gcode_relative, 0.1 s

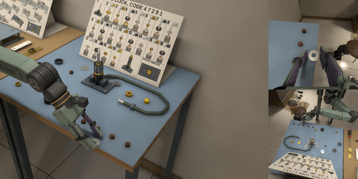R 542 -272 19, 11 -66 -74, -99 -14 -3, 41. Base. Camera 80 -643 679, 70 37 -61, 52 -85 8

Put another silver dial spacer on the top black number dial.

G91 G1 X0.0 Y0.0 Z0.0 A0.0 B0.0 C0.0 S31.6
